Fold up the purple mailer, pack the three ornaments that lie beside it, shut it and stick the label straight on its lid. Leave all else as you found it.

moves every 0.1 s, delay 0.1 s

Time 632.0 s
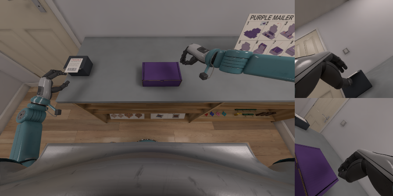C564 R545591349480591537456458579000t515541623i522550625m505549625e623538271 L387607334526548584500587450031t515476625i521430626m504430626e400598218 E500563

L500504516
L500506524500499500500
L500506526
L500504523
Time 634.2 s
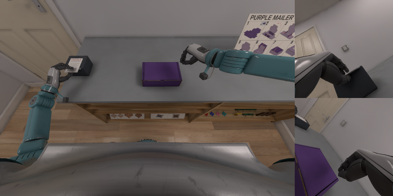C564 R545591349480591537456458579000t515541624i522551625m505549625e623538271 L387610351525548584500587450007t515465625i522444626m504443626e400599235 E500563

Lt500495500m500501499
Li499502499
Lt500499500i499503499m501503499
Lt501496498i499506498m501505499
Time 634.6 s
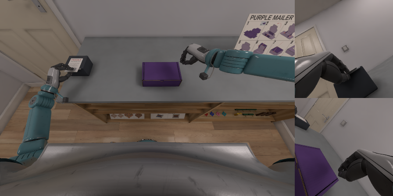C564 R545591349480591537456458579000t515541624i522551625m505549625e623538271 L387609351525548584500587450001t515462625i522447626m504444626e400599235 E500563

Lt501492496i499509497m500506498
Lt501491496
hold
L500502499
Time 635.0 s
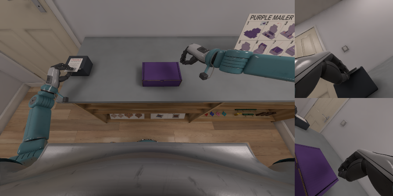C564 R545591349480591537456458579000t515541624i522551625m505549625e623538271 L387609351525548584500587450000t515461624i521448626m504446626e400599235 E500563

hold
hold
L500493499
L500485498
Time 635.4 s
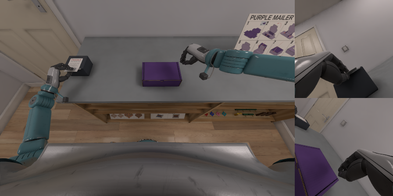C564 R545591349480591537456458579000t515541624i522551625m505549625e623538271 L387609351525548584500587450000t515461623i521449626m503446626e400599235 E500563

L500479498
L500476497
L500473497t501496499i500505498m501501500
L500469496e480485489
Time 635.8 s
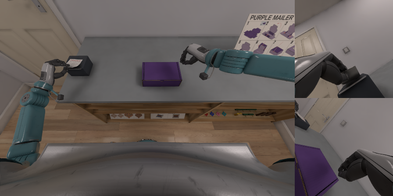C564 R545591349480591537456458579000t515541624i522551625m505549625e623538271 L387600350525548584500587450000t515460623i521449625m504448625e396596232 E500563

L500465494
Rt500502499 L500466494m500502499
L500478496
hold
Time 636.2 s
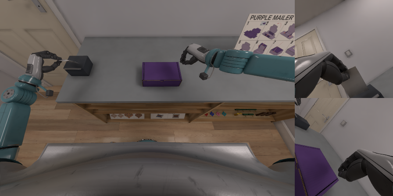C564 R545591349480591537456458579000t515541624i522551625m505549625e623538271 L387586348525549584500586450000t515461623i521450625m504447625e387589227 E500563

hold
hold
hold
Le506505502
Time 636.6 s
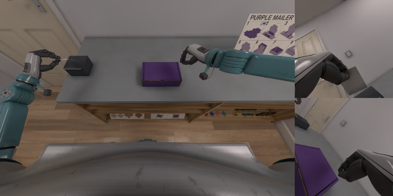C564 R545591349480591537456458579000t515541624i522551625m505549625e623538271 L387586348525548584500587450000t515461623i521450625m504447625e386588227 E500563

Le510509503
Rt501502500i499497500 L501500500e512511504
R499501502498499498500 L509500500500500499500e515513503
R497502508494496494500 L529501500501500496500
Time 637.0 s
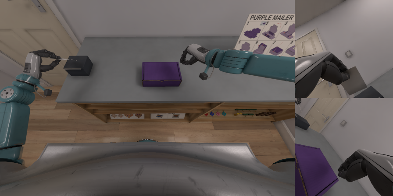C564 R545591349480591536456458580000t515541624i521551626m505549625e623538271 L387586348525548584501587450000t515461623i521450625m504447625e390591228 E500563

R495502513490492490500 L546502501502499494500
R494502514489490489500t501503499 L553502501502499493500
R495502512490489489500 L553502500502499493500t501493498
R497502510492487490500i500498499e475467521 L553502500501499493500t501492498i499506498
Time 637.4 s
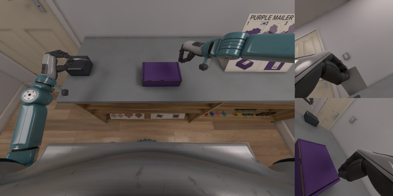C564 R544592353488596524444473579000t515540624i521550626m505549625e617528279 L403586348527545585507587452000t515461623i521450625m504447625e396597226 E500563

R498501510493486492500e478478517 L552501500501499493500m500503499
R497500509494485493500e484493513 L553501500502499493500i499507497
R497501508495484494500e491509510 L554502500502499493500t501492497i499508497
R497502506495483495500t501503499 L554501500502500493500i499507497
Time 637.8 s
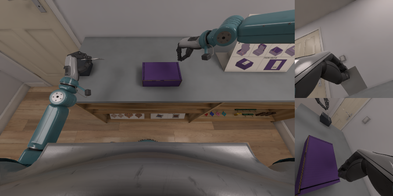C564 R543593357498599512425490566000t514540624i521548625m505549625e608519287 L429587349530539587519587454000t515460624i521450625m504447626e400599227 E500563

R497502505495483495500i500501500 L554502500501500494500e532516509
R496501505495483495500 L554501501502499496500e538516509
R497501506495482495500 L554501501e538514509
R498502506495482495500t501503499 L554501500501499503500e536511510
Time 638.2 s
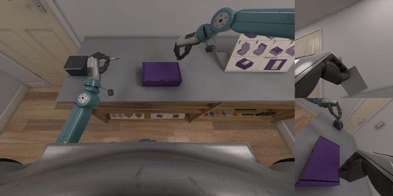C564 R542594359503600504411501546000t514539624i521548625m505549625e604526292 L451587349532535588526586457000t515460623i521450625m504448626e413605230 E500563

R498502506496483495500 L554502500501499506500e531507512
R497501505496483495500i501501500 L555501500502499507500e519503519
R497501505496485496500t500503499 L555501501502500507500e510500527
R498501503497491498500i501502500 L554502501501500507500e508498532
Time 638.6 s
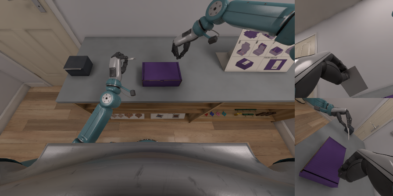C564 R541594361508600500403508525000t514539624i521548625m505549625e595530298 L471588349528535589521589459000t515460623i521450625m504448626e426608236 E500563

Ri500502500 L554502500501499507500e511496535
L555501499501499508500e517495534
L554501500501499508500e529496526
L554502501501499507500
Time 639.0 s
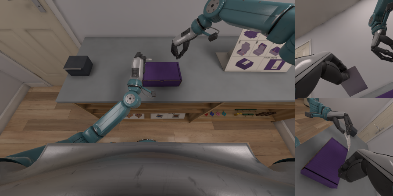C564 R541594362510599498402510517000t514539624i521548625m505549625e591531300 L494588349523536591512591461000t515460623i521450625m504448626e431607250 E500563

L551504500501500506500
L541509500500500504500e528494513
L529514499500500503500e513493517
L517515497e503494515
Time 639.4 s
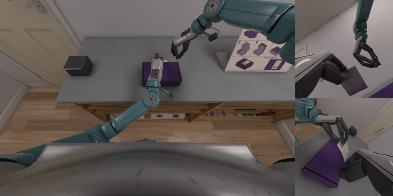C564 R541594362510599498402510517000t514539624i521548625m505549625e591531300 L515590349518536592504593463000t515460623i521450625m504448626e446605256 E500563

L509515494e498496509
L504514492498501499500
L502513492
L501513492496500500500
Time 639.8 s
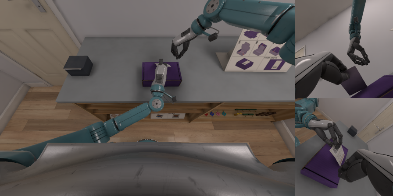C564 R541594362510599498402510517000t514539624i521548625m505549625e591531300 L520597346518537591504592462000t515460623i521450625m504448626e447604260 E500563

L500513492495500500500
L501513493494500500500
L500514495493500499500e500502495
L500514498490500499500e498500501
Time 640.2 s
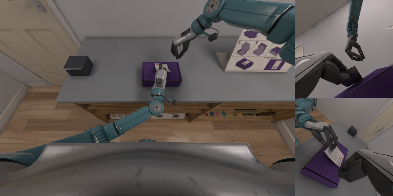C564 R541594362510599498402510517000t514539624i521548625m505549625e591531300 L520603343518543588504589455000t515460623i521450625m504448626e447605256 E500563

L500512500490500499500e497499505
Ri501502500
L500502500498500500500
hold
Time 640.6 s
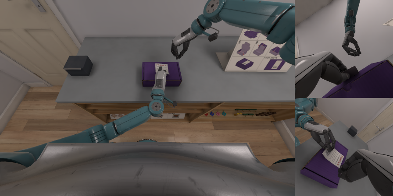C564 R541594362510599498402510517000t514539624i522548625m505549625e591531300 L520607343519552583505584446000t515460623i521450625m504448626e446605257 E500563

hold
L500500501500499500500
L500500501500498500500e502498505
L500500501500497500500e502497508
